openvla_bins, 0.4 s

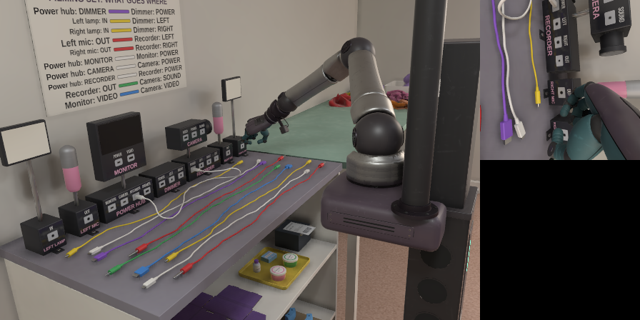R 58 -65 1665, -3 62 78, -99 7 -10, 10, tips 17 29 107, 18 65 108, 6 43 74, -10 40 66, -21 39 59. Base. Camera 519, -5 -95 -30

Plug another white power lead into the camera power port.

135 155 146 129 138 131 27 128 128 128 128 128 128 128 128 128 128 128 128 128 128 128 128 128 128
